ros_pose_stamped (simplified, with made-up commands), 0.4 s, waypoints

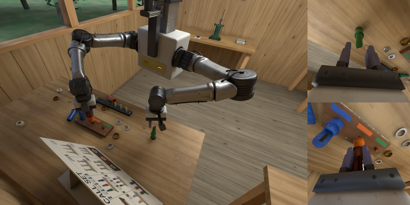R 598 -29 108, 0 -1 -100, -84 55 0, 20. L 433 289 125, 0 0 -100, 66 -75 0, 37. Base. Camera 827 548 692, -61 -43 -67, -62 78 6
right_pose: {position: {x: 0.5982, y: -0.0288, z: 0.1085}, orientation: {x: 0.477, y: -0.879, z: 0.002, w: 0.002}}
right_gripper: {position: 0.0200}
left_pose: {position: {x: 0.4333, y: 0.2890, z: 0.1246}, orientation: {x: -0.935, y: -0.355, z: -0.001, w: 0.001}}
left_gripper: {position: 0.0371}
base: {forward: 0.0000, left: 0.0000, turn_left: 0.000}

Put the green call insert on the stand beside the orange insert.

right_pose: {position: {x: 0.5963, y: -0.0268, z: 0.0993}, orientation: {x: 0.477, y: -0.879, z: 0.004, w: 0.006}}
right_gripper: {position: 0.0122}
left_pose: {position: {x: 0.4338, y: 0.2870, z: 0.0804}, orientation: {x: -0.931, y: -0.365, z: -0.001, w: 0.001}}
base: {forward: -0.0002, left: 0.0000, turn_left: 0.000}
